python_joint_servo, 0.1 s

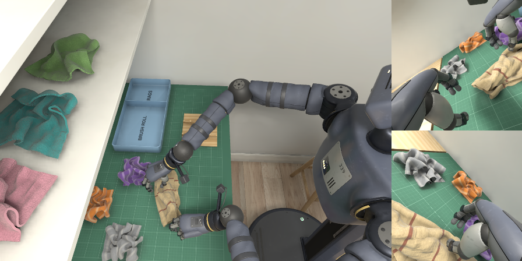R joints 80 22 -104 70 53 -38 53, 692 -71 833, 8 3 -100, 95 31 9, 29, tips 15 25 124, 24 68 125, 6 69 125, -10 40 66, -22 39 59. L joints 70 36 -97 110 14 -73 97, 569 95 853, 27 -6 -96, -96 -9 -26, 43, tips 15 -18 125, 24 -76 125, 6 -76 125, -10 -40 66, -22 -39 60. Torso joints 678. Base. Camera 513 447 1840, 3 -63 -78, -100 -4 0
right.servo_j([1.402, 0.390, -1.810, 1.230, 0.921, -0.670, 0.923])
right.gripper.move(0.029)
right.move_thumb(0.015, 0.025, 0.124)
right.move_index(0.024, 0.068, 0.125)
right.move_middle(0.006, 0.069, 0.125)
right.move_ring(-0.010, 0.040, 0.066)
right.move_little(-0.022, 0.039, 0.059)
left.servo_j([1.216, 0.630, -1.686, 1.921, 0.245, -1.275, 1.700])
left.gripper.move(0.043)
left.move_thumb(0.015, -0.018, 0.125)
left.move_index(0.024, -0.076, 0.125)
left.move_middle(0.006, -0.076, 0.125)
left.move_ring(-0.010, -0.040, 0.066)
left.move_little(-0.022, -0.039, 0.060)
torso.move(0.678)
base.move(0.000, 0.000, 0.000)

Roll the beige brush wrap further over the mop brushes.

right.servo_j([1.419, 0.446, -1.799, 1.336, 0.862, -0.706, 0.980])
right.gripper.move(0.031)
right.move_thumb(0.015, 0.024, 0.124)
right.move_index(0.024, 0.070, 0.125)
right.move_little(-0.021, 0.039, 0.059)
left.servo_j([1.217, 0.630, -1.686, 1.922, 0.245, -1.277, 1.700])
left.move_little(-0.021, -0.039, 0.060)
